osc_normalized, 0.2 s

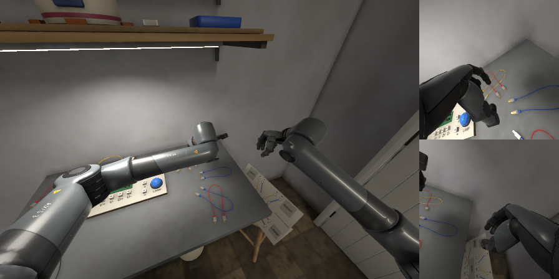R 591 -223 1082, 13 17 -98, 99 1 13, 22, tips 17 28 123, 25 67 125, 6 67 125, -13 40 66. L 636 54 1010, -1 0 -100, -87 -49 0, 32, tips 17 -14 110, 27 -83 118, 6 -44 75, -13 -40 67. Base. Head 0 36. Camera 138 0 1471, 81 0 -59, 0 -100 0

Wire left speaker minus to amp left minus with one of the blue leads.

[0.000, 0.000, 0.000, 0.000, 0.000, 0.000, 0.53, 0.000, 0.000, 0.000, 0.000, 0.000, 0.000, 0.000, 0.000, 0.000, 0.000, 0.000, 0.000, 0.054, 0.029, -0.295, 0.000, 0.000, 0.000, 0.60, 0.000, -0.042, 0.004, -0.004, 0.046, -0.018, 0.000, 0.000, 0.000, 0.000, 0.000, 0.000, 0.000, 0.000, 0.000, 0.000, 0.000]
